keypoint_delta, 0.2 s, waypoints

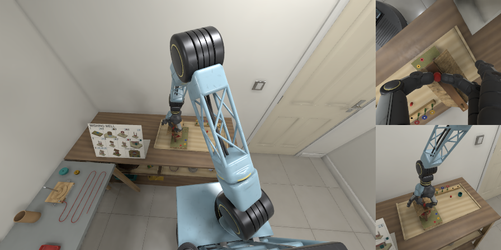R -114 776 619, -14 99 -3, -73 -9 68, 12, tips 0 -21 157, 30 94 177, 0 14 160, -30 94 176. Camera 997, 0 76 64, 100 0 0

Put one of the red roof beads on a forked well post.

R500504499491498508508500492t500506497i500501499m500488493r500500500
